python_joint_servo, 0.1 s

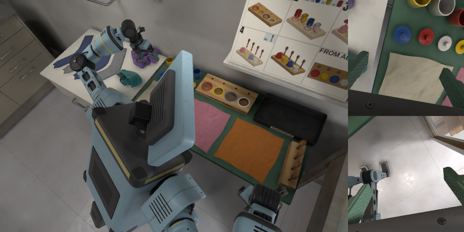R joints 66 125 -22 136 120 -79 27, 298 -418 935, 0 0 -100, 0 -100 0, 110. L joints 60 99 -6 109 111 -92 44, 418 481 971, 20 -17 -97, 40 -88 24, 110. Torso joints 285. Base. Camera 108 -400 1813, 19 48 -85, 80 -58 -15
right.servo_j([1.147, 2.174, -0.381, 2.368, 2.100, -1.372, 0.467])
right.gripper.move(0.110)
left.servo_j([1.053, 1.733, -0.100, 1.899, 1.930, -1.604, 0.776])
left.gripper.move(0.110)
torso.move(0.285)
base.move(0.000, 0.000, 0.000)

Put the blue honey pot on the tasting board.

left.servo_j([1.188, 1.646, -0.224, 1.903, 1.878, -1.611, 0.802])
